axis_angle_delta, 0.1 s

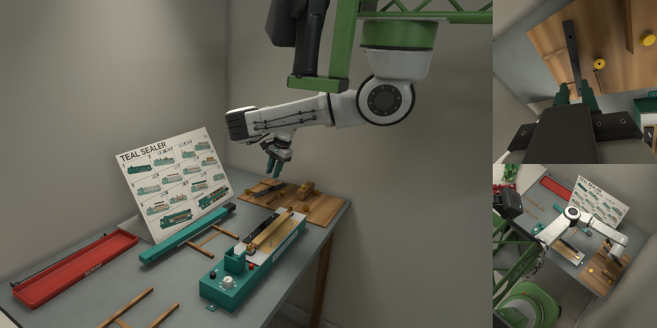R 745 -310 103, 22 0 -98, -95 21 -21, 26. Base. Camera 208 762 617, 49 -79 -37, -84 -54 3

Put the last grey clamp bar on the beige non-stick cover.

position: 0.2 0.0 -2.3; rotation: -0.68 -0.70 -0.22 0.4
base: 0.0 0.0 0.0
